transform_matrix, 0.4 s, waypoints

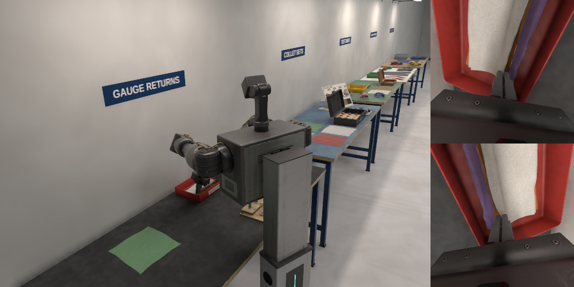R 674 -136 49, 27 12 -95, 88 36 30, 2. L 602 45 50, 28 12 -95, -89 -36 -30, 2. Base. Camera -947 830 985, 81 -48 -34, -53 -85 -5
right matrix: -0.382 0.883 0.273 0.674 0.924 0.364 0.115 -0.136 0.002 0.297 -0.955 0.049; gripper: 0.002
left matrix: 0.375 -0.885 0.275 0.602 -0.927 -0.356 0.116 0.045 -0.004 -0.299 -0.954 0.050; gripper: 0.002
base: 0.000 0.000 0.000

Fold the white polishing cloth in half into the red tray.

right matrix: -0.382 0.885 0.266 0.670 0.924 0.366 0.111 -0.138 0.001 0.288 -0.958 0.044; gripper: 0.003
left matrix: 0.374 -0.887 0.272 0.598 -0.928 -0.356 0.113 0.043 -0.003 -0.295 -0.956 0.045; gripper: 0.003
